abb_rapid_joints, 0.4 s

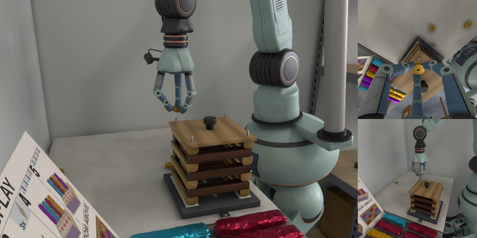R joints -22 -1 119 -5 53 -162, 332 134 228, 0 -1 -100, -99 -13 0, 22, tips 0 -16 145, 14 13 147, -19 10 148. Torso joints 248. Base. Camera 537 885 444, -26 -92 -31, -96 27 0
MoveAbsJ [-22.4,-0.5,118.9,-5.0,53.2,-162.1], vmax, fine, tool0;
g_MoveTo 21.9;
Set_thumb [0.0,-15.6,144.9];
Set_index [14.3,13.3,147.5];
Set_middle [-19.1,10.3,147.6];
Set_torso [247.9];
Set_base [0.0,0.0,0.0];

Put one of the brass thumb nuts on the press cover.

MoveAbsJ [-23.1,-1.1,121.1,-4.4,52.4,-166.9], vmax, fine, tool0;
g_MoveTo 6.8;
Set_thumb [0.0,-9.3,142.1];
Set_index [0.6,4.3,140.1];
Set_middle [-8.5,6.6,143.3];
